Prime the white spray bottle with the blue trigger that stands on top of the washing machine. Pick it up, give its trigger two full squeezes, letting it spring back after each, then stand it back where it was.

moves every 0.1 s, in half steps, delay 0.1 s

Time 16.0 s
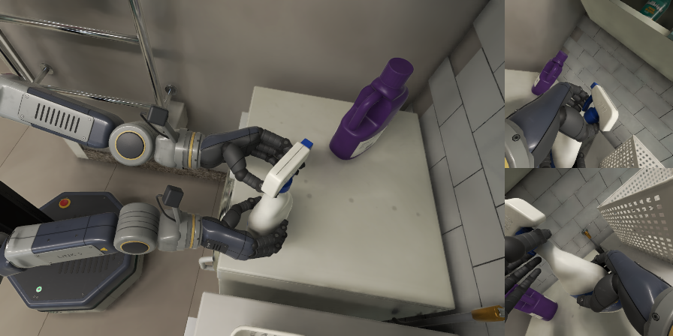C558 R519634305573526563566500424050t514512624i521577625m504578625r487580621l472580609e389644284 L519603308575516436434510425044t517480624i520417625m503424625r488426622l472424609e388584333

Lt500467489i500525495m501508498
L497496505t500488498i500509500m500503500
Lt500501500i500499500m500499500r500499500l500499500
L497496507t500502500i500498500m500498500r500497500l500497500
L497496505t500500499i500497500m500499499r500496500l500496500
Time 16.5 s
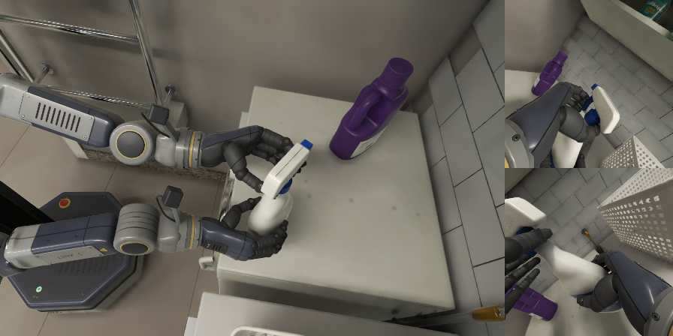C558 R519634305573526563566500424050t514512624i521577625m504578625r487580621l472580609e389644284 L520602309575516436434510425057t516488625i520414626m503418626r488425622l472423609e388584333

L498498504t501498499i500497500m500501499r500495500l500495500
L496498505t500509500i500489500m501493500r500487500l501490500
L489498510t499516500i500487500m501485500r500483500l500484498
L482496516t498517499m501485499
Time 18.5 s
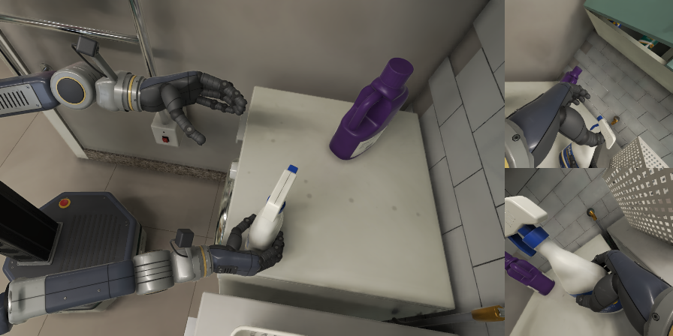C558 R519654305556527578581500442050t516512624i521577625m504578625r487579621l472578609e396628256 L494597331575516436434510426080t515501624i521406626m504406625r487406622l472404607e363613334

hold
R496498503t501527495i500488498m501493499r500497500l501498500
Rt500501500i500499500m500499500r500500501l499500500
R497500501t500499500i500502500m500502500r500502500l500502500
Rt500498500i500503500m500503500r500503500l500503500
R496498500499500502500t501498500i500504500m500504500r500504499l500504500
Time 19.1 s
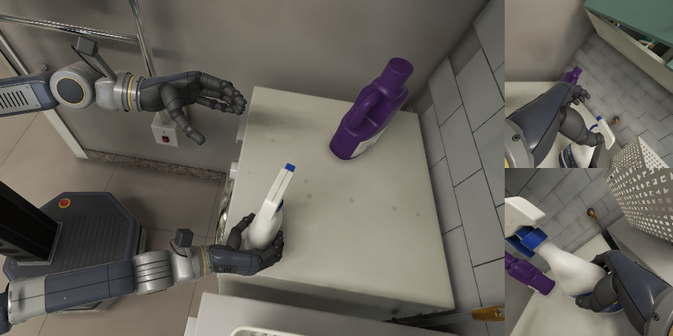C558 R519654305556527578581499442054t516509625i521578625m504579625r487580622l472579609e397628255 L494597331575516436434510426080t515501624i521406626m504406625r487406622l472404607e363613334

R496496500t500494499i500508500m500508500r500508500l500508500
R490496498t500488499i500515500m500515500r500515500l500511499
R480492491500504500500t499485499i500519500m500519500r500516500l500514497
R465486481500508500500t499490500i500512500m500512500r500512500
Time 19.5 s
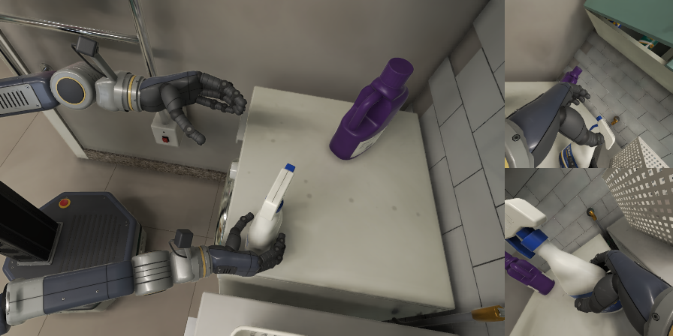C558 R518653304556527578581500441075t516500624i521590625m504591625r487592622l472590608e393631257 L494597331575516436434510426080t515501624i521406626m504406625r487406622l472404607e363613334

R446480468501510498500r500505500
R432474457501514498500t500500501l500503498
R426470454501516498500
R427470459500516500500t500501500l500502499
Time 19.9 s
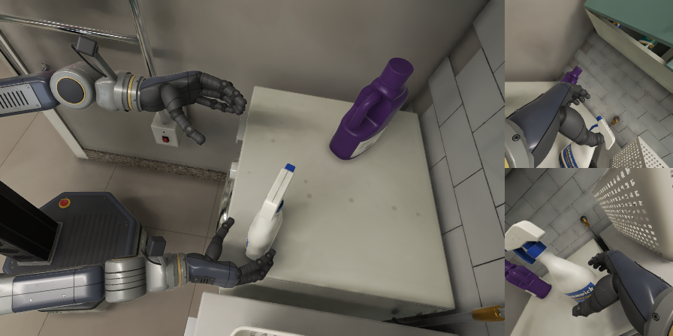C558 R506649295564527572575500434091t515493624i521599625m504600625r487600622l472598605e374645268 L494597331575516436434510426080t515501624i521406626m504406625r487406622l472404607e363613334

R428468466500514500500t500501500l500499501
R439472476501510498500
R458480487501508498500l500500501
R476488495
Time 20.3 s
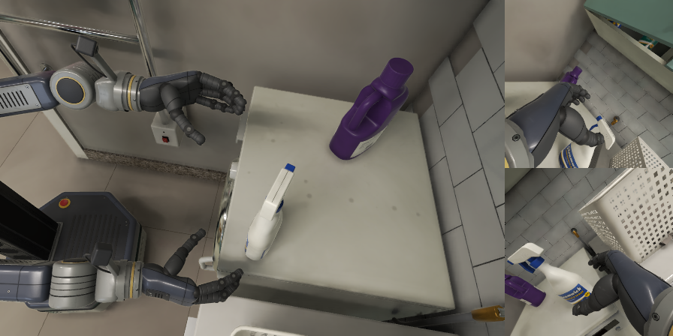C558 R492643287571526565568500426090t515494624i521599625m504600625r487600622l472598606e361650280 L494597331575516436434510426080t515501624i521406626m504406625r487406622l472404607e363613334

hold
hold
hold
hold
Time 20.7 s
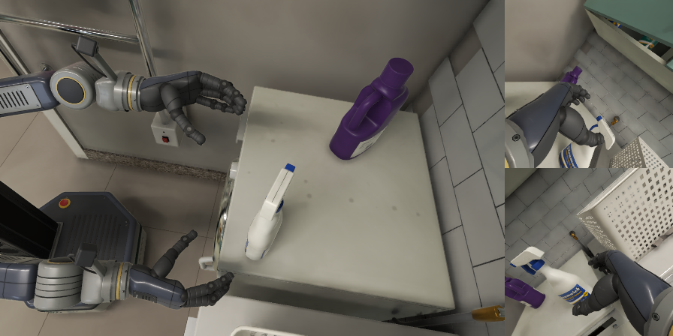C558 R491642286572526565567500426090t515494624i521599625m504600625r487600622l472598606e361650281 L494597331575516436434510426080t515501624i521406626m504406625r487406622l472404607e363613334

R496498503
hold
hold
hold
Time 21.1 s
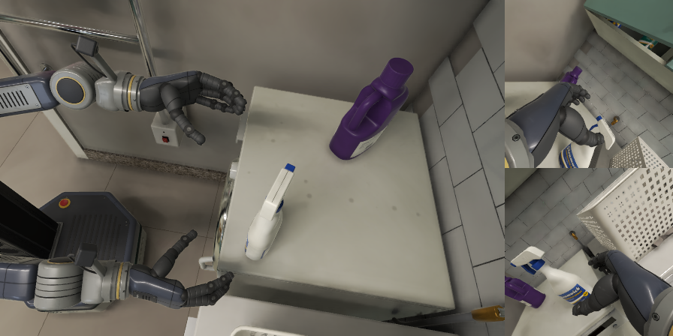C558 R490642286572526565567500426090t515494624i521599625m504600625r487600622l472598606e361650281 L494597331575516436434510426080t515501624i521406626m504406625r487406622l472404607e363613334

hold
hold
hold
hold
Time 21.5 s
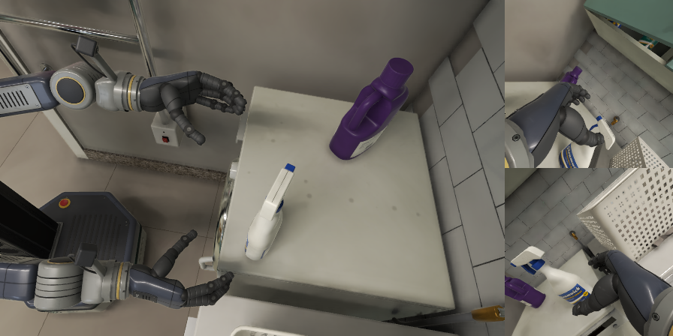C558 R490642286572526565567500426090t515494624i521599625m504600625r487600622l472598606e361650281 L494597331575516436434510426080t515501624i521406626m504406625r487406622l472404607e363613334

done
